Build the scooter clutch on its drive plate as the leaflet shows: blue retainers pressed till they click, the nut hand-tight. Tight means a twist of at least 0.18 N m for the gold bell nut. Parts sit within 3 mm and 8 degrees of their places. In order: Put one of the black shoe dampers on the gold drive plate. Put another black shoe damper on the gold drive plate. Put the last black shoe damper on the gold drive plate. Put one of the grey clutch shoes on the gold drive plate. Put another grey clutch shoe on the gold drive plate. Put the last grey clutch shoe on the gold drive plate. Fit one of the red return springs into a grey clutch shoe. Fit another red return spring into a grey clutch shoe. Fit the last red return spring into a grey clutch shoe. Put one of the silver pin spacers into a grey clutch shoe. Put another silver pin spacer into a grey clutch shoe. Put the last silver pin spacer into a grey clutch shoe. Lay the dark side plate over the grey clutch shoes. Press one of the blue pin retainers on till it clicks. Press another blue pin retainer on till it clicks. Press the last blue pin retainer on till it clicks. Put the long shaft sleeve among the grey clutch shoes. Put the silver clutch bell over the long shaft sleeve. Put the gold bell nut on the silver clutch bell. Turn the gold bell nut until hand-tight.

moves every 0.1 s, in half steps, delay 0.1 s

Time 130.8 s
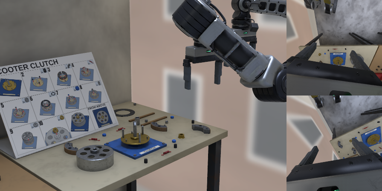C516 R587576609500600500413500450110e657533622 L547584561500600500413500450110e530522492

hold
B500500502
B500500509
B500500518
B500500528
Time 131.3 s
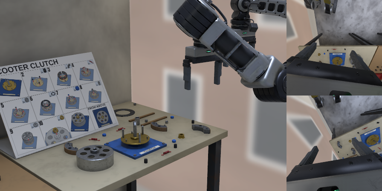C516 R585576607500600500415500448110e655533623 L546584559500600500415500448110e531522488

L500500498 B500500536
R498500498 B500500544
B500500552
B500500559
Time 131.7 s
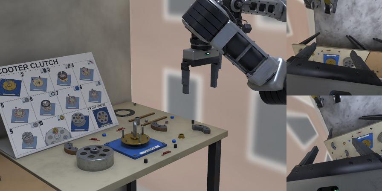C516 R574576599500600500422500437110e641533623 L542584546500600500422500437110e536522474

B500500564
L500500498 B500500569
B500500573
B500500576
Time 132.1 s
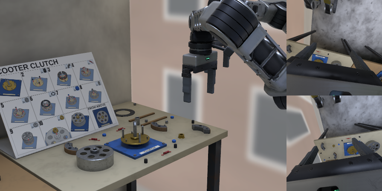C516 R560576583500600500437500422110e620533621 L540584524500600500437500422110e549522453

B500500579
B500500580
B500500580
B500500579
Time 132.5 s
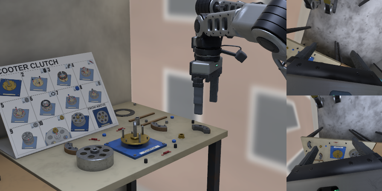C516 R547576562500600500458500409110e597533613 L542584500500600500458500409110e569522433

B500500577
B500500573
B500500569
B500500564
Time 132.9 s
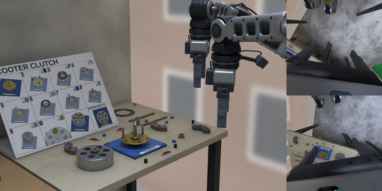C516 R541576540500600500479500402110e577533601 L550584478500600500480500402110e591522419

B500500559
B500500552
B500500544
B500500536
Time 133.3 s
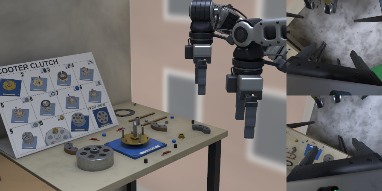C516 R540576525500600500494500400110e568533592 L558584465500600500494500400110e605522413

L498500502 B500500528
R500500502 B500500519
B500500510
B504500503
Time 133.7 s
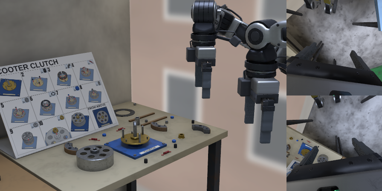C516 R540576517500600500502500400110e561533585 L563584459500600500502500400110e615522410

B515500500
B530500500
B544500500
B553500500
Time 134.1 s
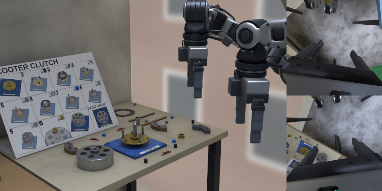C516 R528576517500600500502500400110e550533585 L551584459500600500502500400110e604522410

B556500500
B552500500
B544500499
B531500499
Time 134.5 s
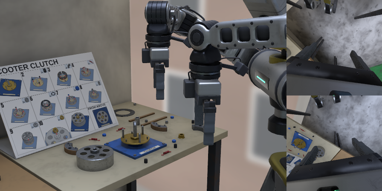C516 R507576516500600500502500400110e531533584 L530584459500600500502500400110e585522410

B516500500
B508500496
B514500485
B529499471
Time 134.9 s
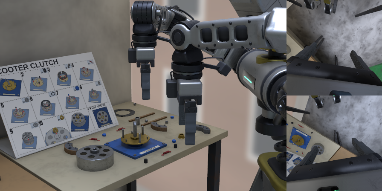C516 R500576517500600500501500400110e522533585 L522584459500600500501500400110e575522410

R490504503 L490502503 B543498459
L490502503 B553498450
B558498445
B557497445
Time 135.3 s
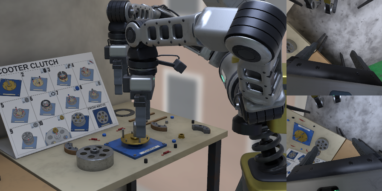C516 R477576535500600500485500401110e510533598 L490584474500600500486500401110e534522417

B552497450
B543498459
B530499471
B515500485
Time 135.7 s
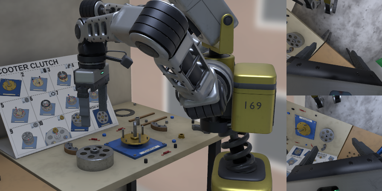C516 R461577551500600499474500404110e502533608 L466584489500600500474500403110e506522426

L506498497
hold
L502500498
hold
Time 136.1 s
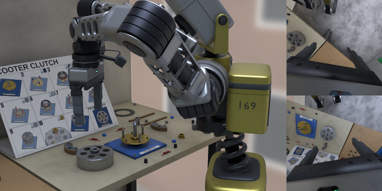C516 R460576552500600500472500404110e501533611 L465584490500600500472500404110e500522428

hold
hold
R502502500500498500494
R513518506500494500500
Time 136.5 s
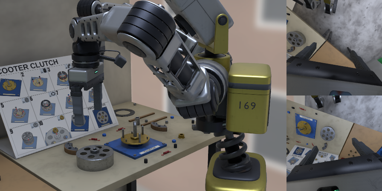C516 R460576552500600500473500404104e501533611 L464584490500600500472500404110e500522428

R524538512500488500487
R537558517500480500500
R546574521500474500488
R552580522500472500500
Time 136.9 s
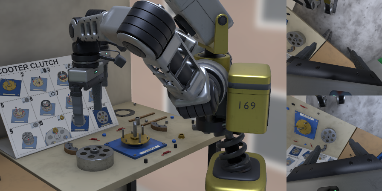C516 R468589556500600500487500401079e502539619 L464584490500600500472500404110e500522428

R552580524500470500489
R552580524500470500500e512536541
R552580522500472498488e514532536
R552580522500472498500
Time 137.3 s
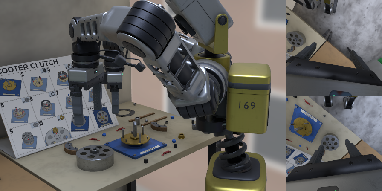C516 R479606561500600500509500400056e505547628 L464584490500600500472500404110e500522428

R552580522500472500488
R552580522500472500500
R550580523500472500489
R548582523500472500500
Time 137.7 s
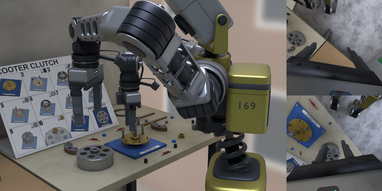C516 R491624566500600500530500405033e507557635 L464584490500600500472500404110e500522428

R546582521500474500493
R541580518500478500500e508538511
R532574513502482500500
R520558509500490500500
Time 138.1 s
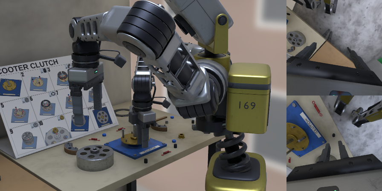C516 R500642570500600500547500412026e509566638 L464584490500600500472500404110e500522428

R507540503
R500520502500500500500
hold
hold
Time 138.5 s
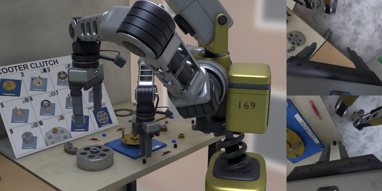C516 R501648570500600500548500412026e509570638 L464584490500600500472500404110e500522428

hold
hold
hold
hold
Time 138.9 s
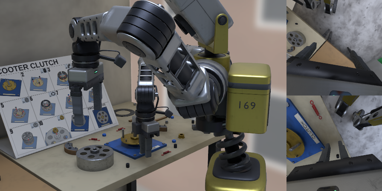C516 R501648570500600500548500412026e509570638 L464584490500600500472500404110e500522428

hold
R489488494500504500500
R474478486500512500500
R454480475500520500500
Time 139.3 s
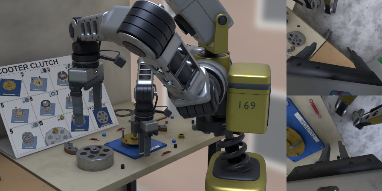C516 R499646569500600500546500411026e509569638 L464584490500600500472500404110e500522428

R441488469500526500500
R438498467500528500500
R445508470500524500500
R467516483500514500500
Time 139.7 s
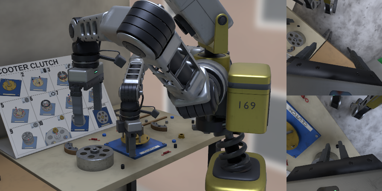C516 R486644563500600500528500404026e503568631 L464584490500600500472500404110e500522428

R489522494
R498516498
hold
hold
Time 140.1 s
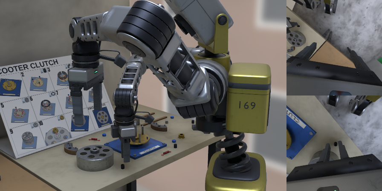C516 R483647561500600500524500403026e500571628 L464584490500600500472500404110e500522428

hold
hold
R491486495500502500500
R482476491
R487494492
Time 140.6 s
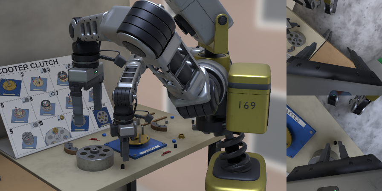C516 R482645560500600500523500403026e500570627 L464584490500600500472500404110e500522428

R493518497
R500520500
hold
hold
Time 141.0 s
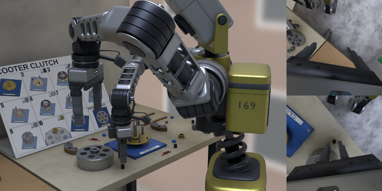C516 R481648560500600500523500403026e499571626 L464584490500600500472500404110e500522428

R500500500
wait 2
R500516500500498500500
R500530500
R500530500
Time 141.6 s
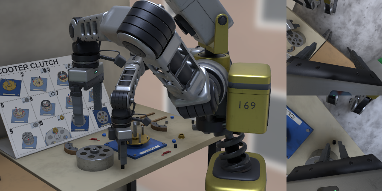C516 R481651560500600500524500403026e499573626 L464584490500600500472500404110e500522428

R500522500
R500512500
hold
hold
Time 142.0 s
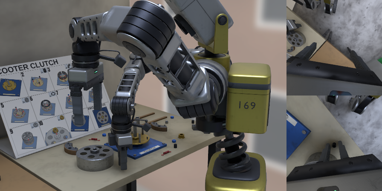C516 R481654560500600500524500403026e499575626 L464584490500600500472500404110e500522428

R500500500500500500473
hold
hold
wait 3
R501480504
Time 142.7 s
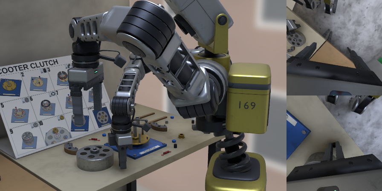C516 R481654560500600500524500403011e499575626 L464584490500600500472500404110e500522428

R500460514500502500500
R502450540500508500500
R502450564500512500500
R504456580500514500500e554464563 Le500500502
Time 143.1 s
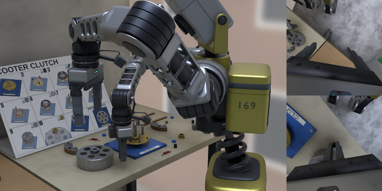C516 R481645566500600500520500402011e505569634 L464584490500600500472500404110e500522428

R503464587500514498500
R504470590502514498500
R504478590502514500500
R505492586500514500500
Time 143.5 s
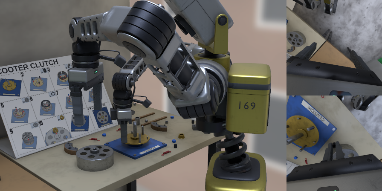C516 R482637585500600500510500400011e520564647 L464584490500600500472500404110e500522428

R504506576500514500500
R501520546
R500526516
R500518502
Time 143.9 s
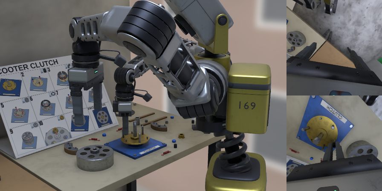C516 R483640598500600500502500400011e528566651 L464584490500600500472500404110e500522428

R500506500500502500500
hold
R500500500500500500500
hold
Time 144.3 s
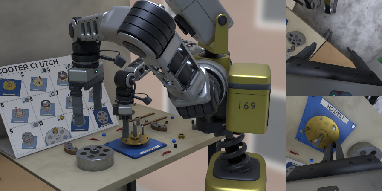C516 R483641599500600500502500400011e528566651 L464584490500600500472500404110e500522428

hold
R500504498
R497508496
R498510498
R500510500
R502510500
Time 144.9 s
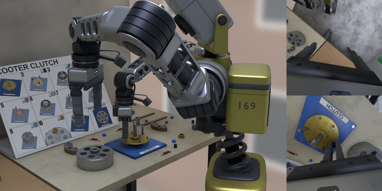C516 R482643598500600500502500400011e527567651 L464584490500600500472500404110e500522428

R500512500
R498512500
R500510500
hold
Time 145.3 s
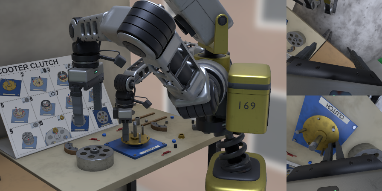C516 R483645598500600500502500400011e527568651 L464584490500600500472500404110e500522428

hold
R500502498500500498510
R500502498500500498505
hold
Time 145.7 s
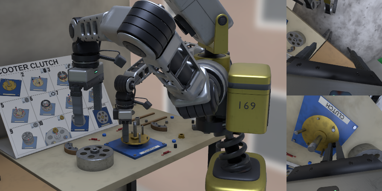C516 R483646598501600500502500400019e526569651 L464584490500600500472500404110e500522428

hold
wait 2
R500480502e502482500
R500458502
R506434501
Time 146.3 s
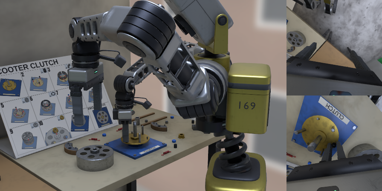C516 R483644598501600500502500400016e526567651 L464584490500600500472500404110e500522428

R516420502501502496503
R541422504500508488500
R563436504499512480500
R584470507498514474500
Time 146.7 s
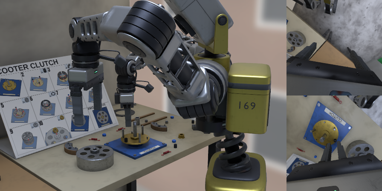C516 R489626599506600500498500400019e533560653 L464584490500600500472500404110e500522428

R597504509498516472504
R599528509497518470500e541516514
R596542506498518472500e541520514
R592548506496518474500e544528511
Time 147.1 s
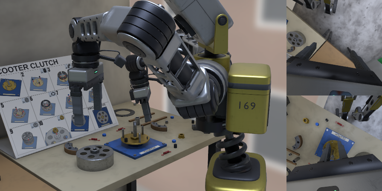C516 R509628600526596496485500401023e543563657 L464584490500600500472500404110e500522428

R588550507494516475503e546526511
R576554505494514477500e538528508
R561556503497512480500e527526504
R537548502498506488500e512522502
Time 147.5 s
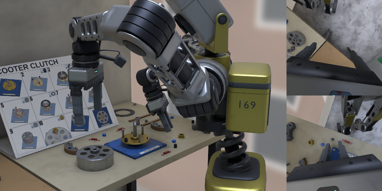C516 R528640601542590488474500404026e551569659 L464584490500600500472500404110e500522428

R514536502499502496500e500508502
R502520500e494504499
hold
hold
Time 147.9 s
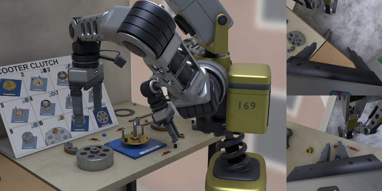C516 R531646602545588487472500404026e551571658 L464584490500600500472500404110e500522428

hold
hold
R498516502
R496532503
R498532502
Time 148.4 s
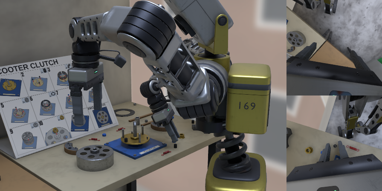C516 R531649602545588487472500404026e549572658 L464584490500600500472500404110e500522428

R498522500
R500512500
hold
hold
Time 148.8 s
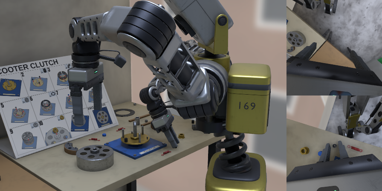C516 R530653602545588487472500404026e548573658 L464584490500600500472500404110e500522428

R500500500500500502474
hold
hold
hold
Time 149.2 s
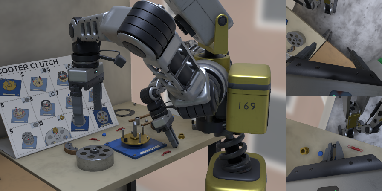C516 R530653602544589487472500404011e549573658 L464584490500600500472500404110e500522428

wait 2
R498480500
R490460500
R468450501500498498500
R442450503
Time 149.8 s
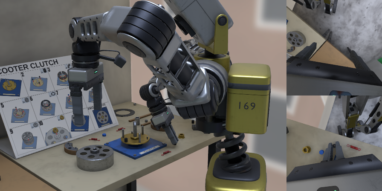C516 R529647602544589487472500404011e548570658 L464584490500600500472500404110e500522428

R426456505500496500500
R420464504e443476484
R420476504500498500500
R428488505500498500500
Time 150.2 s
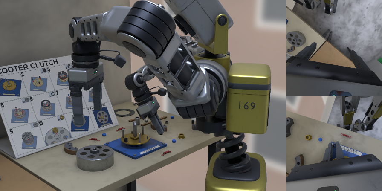C516 R512638603545588488474500403011e536566655 L464584490500600500472500404110e500521428

R456506503498498500500
R482518501
R496516501
hold
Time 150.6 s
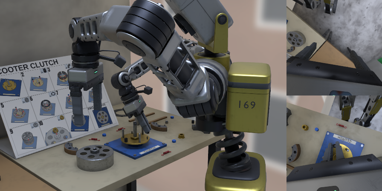C516 R504639604545588488475499403011e532567653 L464584490500600500472500404110e500521428

hold
hold
hold
R498504500502500502500
R498508500
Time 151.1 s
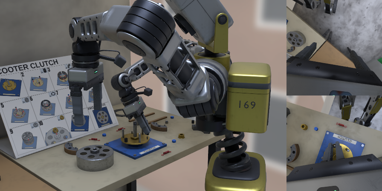C516 R504640604545589488475500403011e532567653 L464584490500600500472500404110e500521428

R500510500
R500510500
R500508500
R500508500
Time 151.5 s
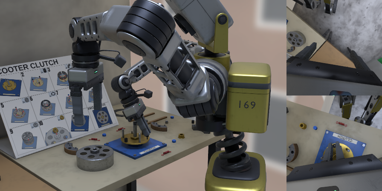C516 R504642604545589489475500403011e531568653 L464584490500600500472500404110e500521428

R500510500
R500510500
R500508500
R500508500
